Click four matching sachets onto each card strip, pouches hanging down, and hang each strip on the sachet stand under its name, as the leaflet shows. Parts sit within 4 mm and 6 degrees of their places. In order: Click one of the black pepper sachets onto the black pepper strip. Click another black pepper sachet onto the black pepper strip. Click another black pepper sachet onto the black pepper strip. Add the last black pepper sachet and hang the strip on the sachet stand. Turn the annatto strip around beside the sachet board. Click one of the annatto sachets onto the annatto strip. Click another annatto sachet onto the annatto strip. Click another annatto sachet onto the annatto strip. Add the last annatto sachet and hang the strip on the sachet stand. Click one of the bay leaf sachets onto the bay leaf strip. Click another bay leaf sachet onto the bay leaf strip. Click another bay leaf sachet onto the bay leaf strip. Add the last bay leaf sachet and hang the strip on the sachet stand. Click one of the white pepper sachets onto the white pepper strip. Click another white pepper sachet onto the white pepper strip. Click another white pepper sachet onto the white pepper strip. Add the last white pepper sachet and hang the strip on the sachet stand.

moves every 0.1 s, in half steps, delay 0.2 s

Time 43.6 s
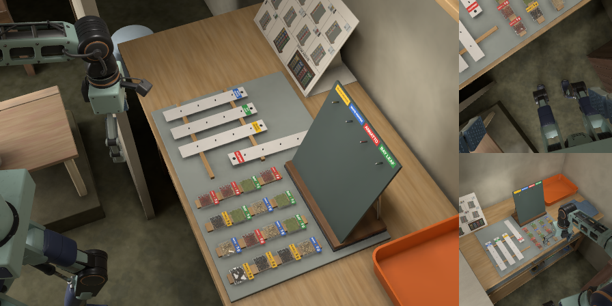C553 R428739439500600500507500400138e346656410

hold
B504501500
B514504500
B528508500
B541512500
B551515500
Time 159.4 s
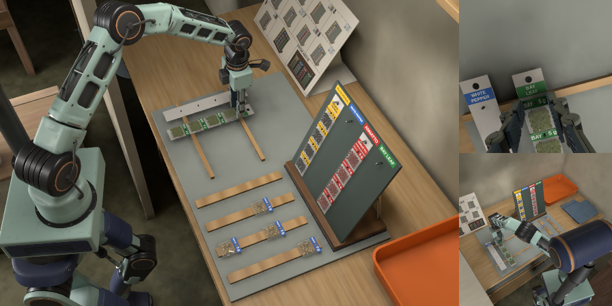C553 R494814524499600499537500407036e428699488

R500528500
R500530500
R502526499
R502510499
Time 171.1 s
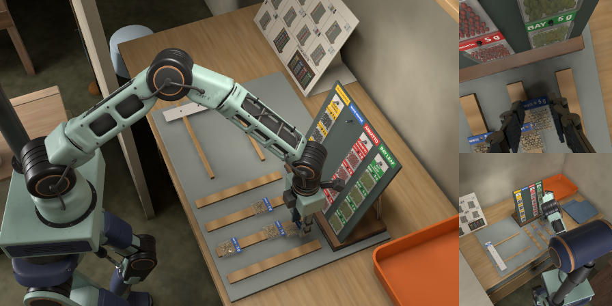C553 R531811422501600500538500407036e461698446

R427492579
R426494580
R427494579
R427494579
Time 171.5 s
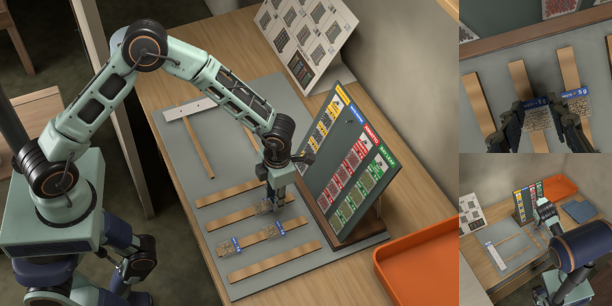C553 R515809440501600500538500407036e448688457

R427496579e442478536
R428496581
R428496581
R429496578
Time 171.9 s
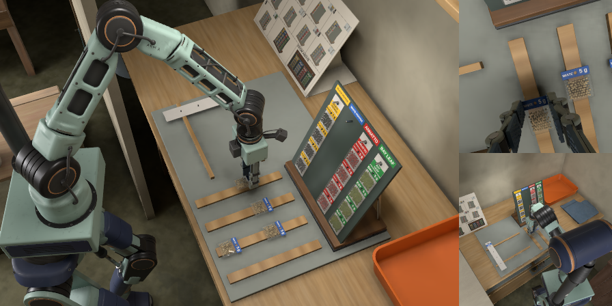C553 R499808458500600500538500407036e435681464

R427498579
R426498582
R428498581e442494527
R428498581e442496527
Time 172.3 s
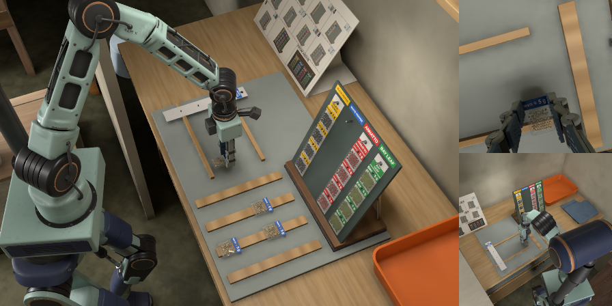C553 R484808476500600500538500407036e422677470

R427500579
R427500579500502500500
R428500581
R429502583
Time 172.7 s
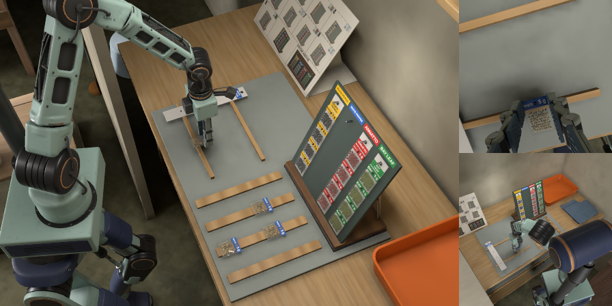C553 R468807494500600500538500407036e409676475

R428502581
R432504579
R436506578501500502500e459518526
R453512562e470520526
